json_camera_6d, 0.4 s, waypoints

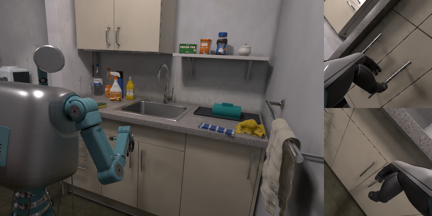R -212 285 1280, -3 94 33, 17 -32 93, 40, tips 15 19 124, 21 74 125, 4 75 125. L -726 221 1574, 25 46 85, -28 88 -39, 36, tips 15 -21 124, 21 -72 125, 4 -72 126. Base. Camera 706, 5 -97 -25
{"right": {"position": [-0.212, 0.285, 1.280], "rotation": [-0.986, -0.084, 0.147, 0.166, -0.319, 0.933], "gripper": 0.040, "thumb": [0.015, 0.019, 0.124], "index": [0.021, 0.074, 0.125], "middle": [0.004, 0.075, 0.125]}, "left": {"position": [-0.726, 0.221, 1.574], "rotation": [0.927, 0.140, -0.347, -0.280, 0.875, -0.395], "gripper": 0.036, "thumb": [0.015, -0.021, 0.124], "index": [0.021, -0.072, 0.125], "middle": [0.004, -0.072, 0.126]}, "base": [0.000, 0.000, 0.000]}

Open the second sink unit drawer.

{"right": {"position": [-0.212, 0.285, 1.280], "rotation": [-0.986, -0.084, 0.147, 0.166, -0.319, 0.933], "gripper": 0.041, "thumb": [0.015, 0.019, 0.124], "index": [0.021, 0.074, 0.125], "middle": [0.004, 0.075, 0.125]}, "left": {"position": [-0.712, 0.240, 1.620], "rotation": [0.928, 0.134, -0.348, -0.273, 0.880, -0.388], "gripper": 0.036, "thumb": [0.015, -0.021, 0.125], "index": [0.021, -0.072, 0.125], "middle": [0.004, -0.072, 0.125]}, "base": [0.000, 0.000, 0.000]}
